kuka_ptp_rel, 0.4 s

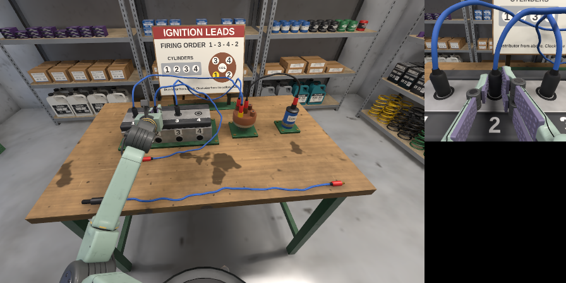R joints -69 54 66 111 153 49 -28, 902 157 138, 98 -1 -21, -1 -100 0, 19. Torso joints 603. Base. Head -6 42. Camera 240 -9 539, 74 -8 -66, -11 -99 0

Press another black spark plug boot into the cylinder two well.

PTP_REL {A1 -0.03, A2 -0.19, A3 0.06, A4 -0.07, A5 0.09, A6 -0.16, A7 0.07}
GRIP(34.4)
